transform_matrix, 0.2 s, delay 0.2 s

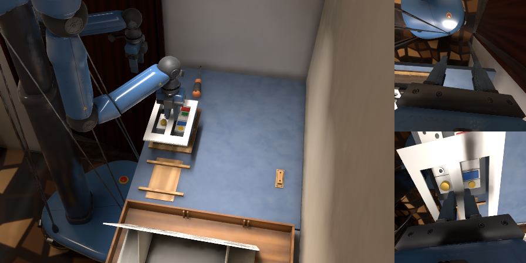R 339 -82 961, 0 -1 -100, 96 -27 0, 20. L 216 222 948, 0 0 -100, 36 93 0, 53. Base. Camera 319 -1262 2214, 6 66 -75, 100 -9 0
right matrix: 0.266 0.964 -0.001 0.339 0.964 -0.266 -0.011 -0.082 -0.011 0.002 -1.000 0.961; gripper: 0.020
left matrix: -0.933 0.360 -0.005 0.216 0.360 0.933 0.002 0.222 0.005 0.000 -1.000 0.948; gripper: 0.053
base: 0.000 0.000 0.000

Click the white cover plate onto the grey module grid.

right matrix: 0.266 0.964 -0.002 0.355 0.964 -0.266 -0.004 -0.013 -0.004 -0.001 -1.000 0.945; gripper: 0.000
left matrix: -0.933 0.360 -0.005 0.215 0.360 0.933 0.001 0.223 0.005 -0.001 -1.000 0.948
